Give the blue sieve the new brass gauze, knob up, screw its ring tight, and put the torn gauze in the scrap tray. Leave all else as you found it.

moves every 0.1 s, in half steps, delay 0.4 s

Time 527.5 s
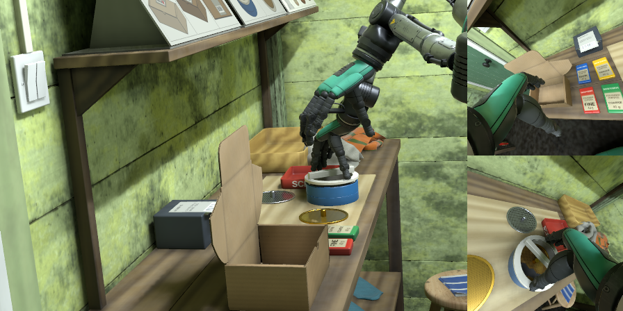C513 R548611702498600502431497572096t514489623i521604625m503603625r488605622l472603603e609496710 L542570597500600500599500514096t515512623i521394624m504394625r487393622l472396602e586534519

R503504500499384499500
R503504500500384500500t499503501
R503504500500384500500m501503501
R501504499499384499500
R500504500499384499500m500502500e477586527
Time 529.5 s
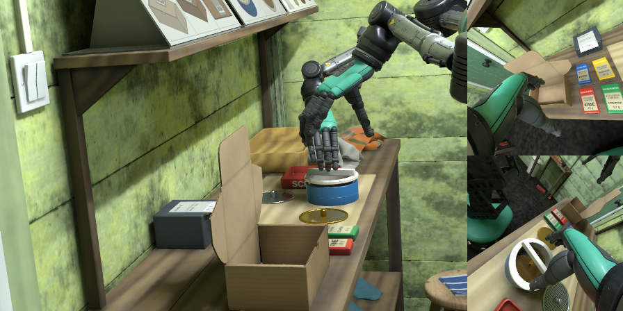C513 R548605701500600498500498400096t515490623i521604625m504604625r488605622l472603603e621528727 L542570598501600499599500514096t515512623i521394624m504394625r487393622l472396602e586534519

R503498503500620500500t500512500i500487500m500487500r500488500l501492503
R503500503500622500500t500514500i500487500m500488500r500488500l500490503
R501500501500622500500t500513500i500488500m500488500r500488500l500490502
R501500501501622499500t500510500i500488500m500488500r500488500l500489501
R500498500501622499500t500498500i500499500m500499500r500493500l500489500
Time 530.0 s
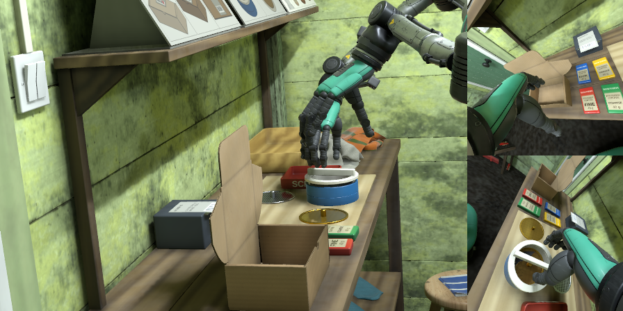C513 R548603701499600498432498427063t515508624i521586625m504587625r488588622l473595607e629505722 L542570597501600499599500514096t515512623i521394624m504394625r487393622l472396602e586534519

R503500500501620499500t501508499i500495500m500498500r500493500l500489500e412436413
R503502500501616499500t500499500i500498500m500498500r500498500l500500499
R500502500503612500500t500503500i500495500r500496500l500498500e415478430
R499500499503612500500t499501500m500496500l500496500e444516483
R501500499501612499500t500506499i500497499m500499500e470556543
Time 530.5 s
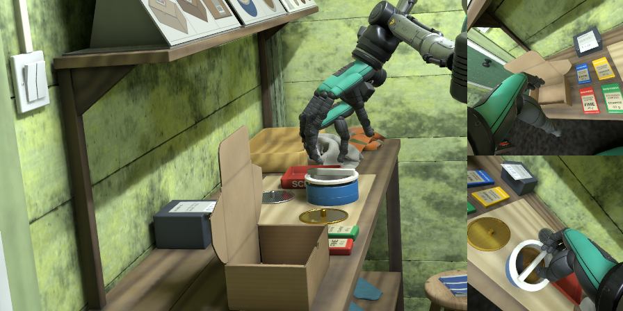C513 R548603702498600500403498526040t515520624i521574625m504576625r488573622l473577609e619485706 L542570597501600499599500514096t515512623i521394624m504394625r487393622l472396602e586534519

R506502497498596496500t502522494i500489497m500495498e482578565
R504502498498574496500t500501500i500501500m500498500e486572555
R503502500500542497500t501507499i500496500m500497500
R501500499500518500500t499489503i500506502m500501501e496520513
R500498497
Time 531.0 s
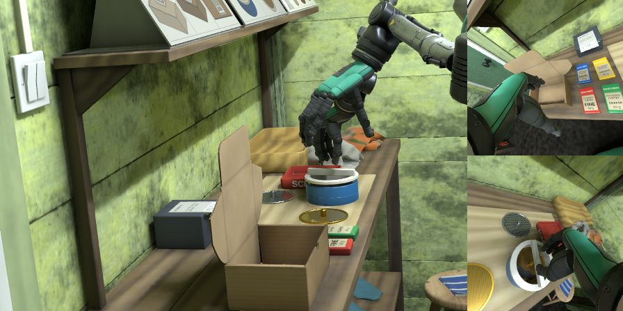C513 R548603701499600502466498594024t515529623i521566624m504570625r488570622l473572609e606492705 L542570597500600499599500514096t515512623i521394624m504394625r487393622l472396602e586534519

hold
R500500500500496500500t500500501i500499500m500499501r500498500l500498500
R497500500500472500500t500504500i500495500m500496500r500495500l500495500
R497500500500440500500t500505500r500495500e538482509
R500502500499420501500t500505500i500495500m500495500r500495500l500495500
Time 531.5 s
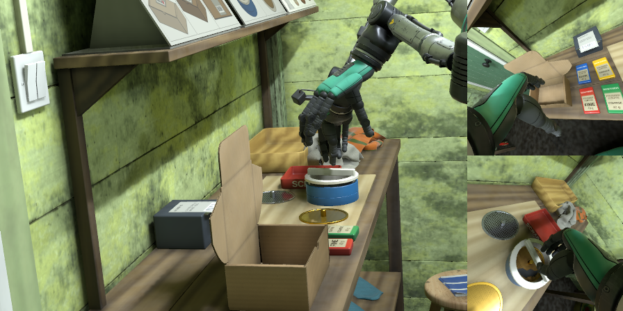C513 R549603701500600502485498599028t515526624i521568625m504569625r488569622l473571609e605498709 L542570597500600500599500514096t515512623i521394624m504394625r487393622l472396602e586534519

R501508499499416501500t500504500i500495500m500495500r500495500l500495500e547480509
R501520499500440500500t500504500i500495500r500495500l500495500
R501528499t500504500i500495500m500495500r500495500l500495500
R500530500t500504500i500494500m500495500r500494500l500495500
R500528500t500504500i500495500m500495500r500495500l500495500
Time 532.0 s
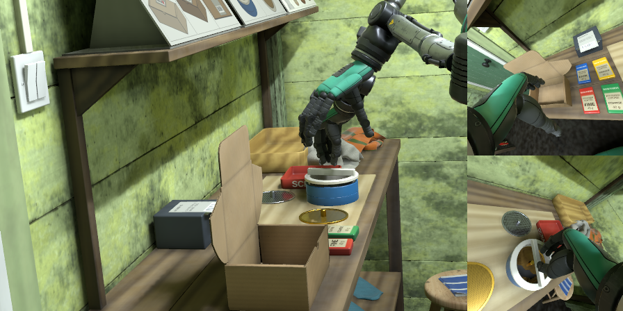C513 R548604701499600501439498579016t515532624i521562626m504563625r488563622l472565609e613494711 L542570597501600500599499514096t515512623i521394624m504394625r487393622l472396602e586534519

R501530501t501505500i500494500m500495500r500494500l500495500
R501532501499500499500t501507499i500493499m500495500r500495500l500494500
Rm500495500
Rt501508499m500496500
hold
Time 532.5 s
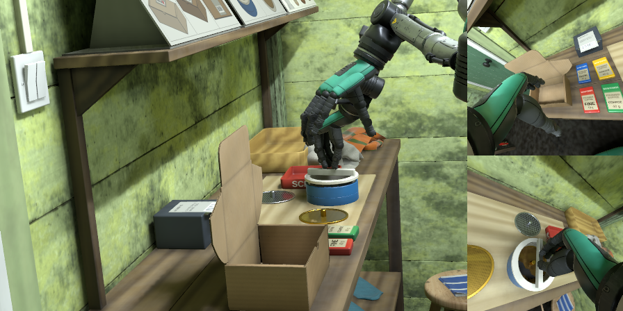C513 R548606701498600502431497572008t514533625i520556626m504556625r488555622l472557609e614496713 L543569597500600500599500514096t515512623i521394624m504394625r487393622l472396602e586534519

Rt502508500
Rt503507498i500496498m500499499
Rt505521492i499490496m500495498
Rt508535482i499483492m501491495
Rt509540477i499481490m501490494
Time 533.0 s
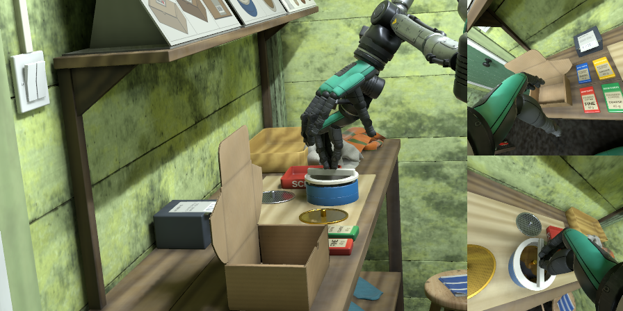C513 R548606700498600502430497571000t512537625i521551625m504551625r488551622l472553609e613496712 L543569597500600500599500514096t515512623i521394624m504394625r487393622l472396602e586534519

R499528513500500500500t509539478i499483491m501491495
R497530514500480500500
R496534516501454501500e511506508
R495534514500424503500t509537479e524504512
R493534516501400501500
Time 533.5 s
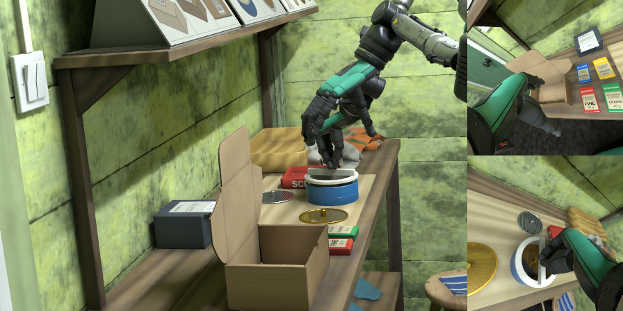C513 R549606699499600501430498571000t511541623i520545623m504549624r488551622l472553609e613496712 L543569596500600500599500514096t515512623i521394624m504394625r487393622l472396602e586534519

R495534517501386501500
R496534518501384501500
R496534521500390500500
R493534521500402500500t507535480
R493526521500426503500
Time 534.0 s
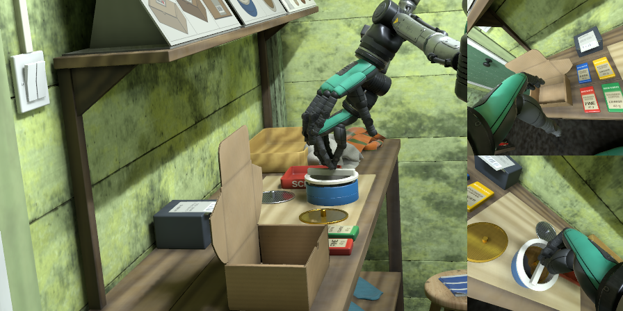C513 R548606699498600500400498509000t513542623i521545623m505548624r488551622l472553609e622493714 L543569596500600500599500514096t515512623i521394624m504394625r487393622l472396602e586534519

R492518520500452503500
R492504517500474500500
R492490514500486500500
R496474507500492500500
R499462501t507529484i498484492m500490495
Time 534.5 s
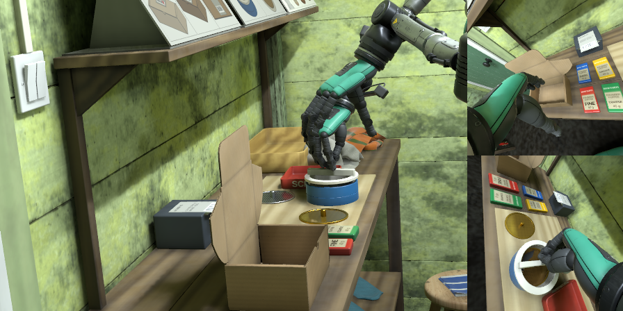C513 R549607700498600499421498438000t514547622i521548625m505549623r488551622l472553609e627503721 L543569597500600500599500514096t515512623i521394624m504394625r487393622l472396602e586534519

R501470499t507528485i498485492
Rt507526486i498486493
Rt506521489i499489494m502492496
Rt506521490i498489495
Rt507523488i499487494
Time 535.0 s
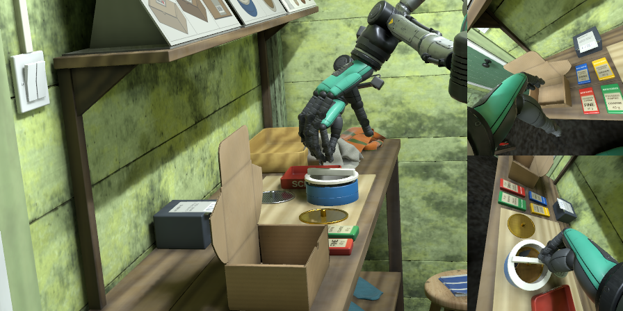C513 R548601702498600499426498433000t512547622i521547624m503551625r488551622l472553609e628500719 L542569598500600499599500514096t515512623i521394624m504394625r487393622l472396602e586534519

Rt507522488i501488494m500491495
Rt503511494i499495497m499494497
Rt503504497i502498499m499496498
R500500500t505500499i505502501m501498499
R500500500500512500500t503495500i502506502m500501500r500503500l500503500
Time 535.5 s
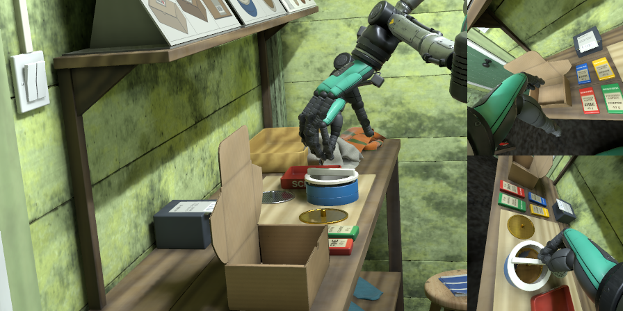C513 R548601702499600499426498433000t511548622i520547624m504552626r488551622l472553609e628500719 L542570598501600499599500514096t515512623i521394624m504394625r487393622l472396602e586534519

R500500500500528500500t501486501i502514503m499510501r500508500l499510501
R501500499500558500500t501478502i503522503m500516501r500512500l500514500
R500500497500586500500t501480502i501519501m501516500r500515500l500515500
R501502499500606500500i499512500l501510499
R501502501500616500500t501496501i498504499r500507500e451442439
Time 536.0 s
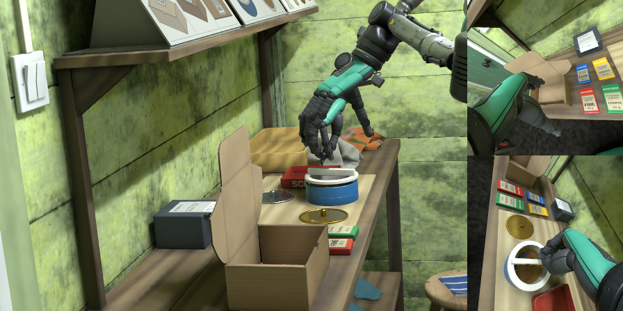C513 R548601702498600499420498440000t512543621i523552625m502554626r488554622l472556610e629498719 L542570598501600499599500514096t515512623i521394624m504394625r487393622l472396602e586534519

R501502501501616499500
R500504500501612499500i499499500m501500500l500501500e422468439
R499504499501612499500i499500500e447514491
R500504500501616499500t501501501e470566549
R506506500500620497500i499499499m500499499
